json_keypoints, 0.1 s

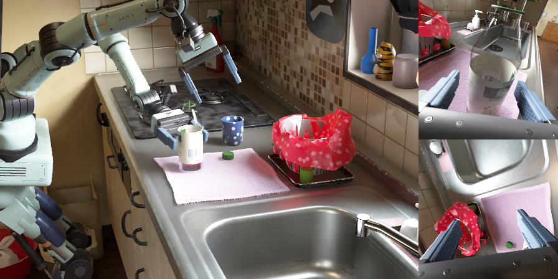R 422 -557 285, 40 -19 -90, -90 11 -43, 94. L 396 -357 89, 34 -91 -24, -94 -35 0, 94. Camera 11 -2014 706, 24 91 -34, 96 -26 -2
{"right": {"points": [373.8, -534.5, 392.4, 473.2, -563.3, 309.1, 370.9, -550.5, 260.5]}, "left": {"points": [354.6, -248.0, 118.0, 342.5, -377.0, 88.9, 449.0, -336.8, 89.0]}}

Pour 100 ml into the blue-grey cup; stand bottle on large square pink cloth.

{"right": {"points": [373.7, -534.3, 392.6, 473.1, -563.2, 309.4, 370.8, -550.4, 260.7]}, "left": {"points": [335.6, -201.4, 148.1, 324.8, -329.1, 112.9, 430.6, -287.0, 112.3]}}
